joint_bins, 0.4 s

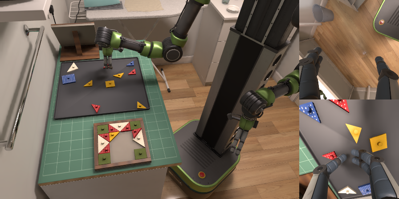R joints 36 10 99 -42 -108 -98, 389 -529 66, 0 0 -100, 66 75 1, 10, tips 0 -14 146, 12 13 147, -12 13 146. L joints -10 -43 135 0 -109 28, 213 239 21, 37 24 -90, -89 -20 -41, 126, tips 0 75 145, 12 -74 147, -12 -74 147. Torso joints 658. Base. Camera 895 369 870, -47 -50 -73, -76 64 5

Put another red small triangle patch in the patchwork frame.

146 143 100 130 125 152 21 128 128 128 128 128 128 128 128 128 128 128 128 128 128 128 255 128 128 128 128 128 128 128 128 128 128 128 128 128
